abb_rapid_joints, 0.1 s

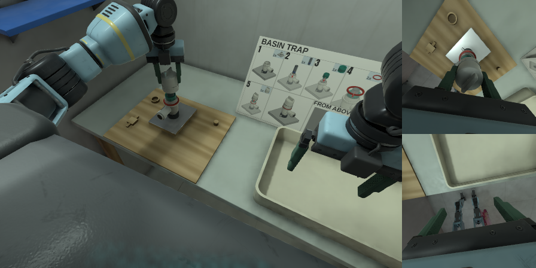R joints 105 32 -83 119 -82 96 -92, 352 -97 1105, 0 0 -100, 0 -100 0, 110. L joints 83 42 -57 69 69 -104 49, 565 376 1039, 0 0 -100, 48 -88 0, 53. Torso joints 505. Base. Head 26 50. Camera 99 34 1426, 58 28 -76, 43 -90 0
T_ROB_R: MoveAbsJ [105.1,31.6,-83.0,119.1,-82.0,96.3,-91.8], vmax, fine, tool0;
T_ROB_R: g_MoveTo 110.0;
T_ROB_L: MoveAbsJ [82.7,41.8,-56.7,68.6,69.5,-103.9,48.9], vmax, fine, tool0;
T_ROB_L: g_MoveTo 52.9;
Set_torso [505.4];
Set_base [0.0,0.0,0.0];
Set_head [25.8,49.9];

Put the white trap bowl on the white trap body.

T_ROB_L: MoveAbsJ [82.3,42.2,-56.6,68.2,69.2,-103.1,47.7], vmax, fine, tool0;
T_ROB_L: g_MoveTo 43.0;
Set_base [0.0,0.1,0.0];
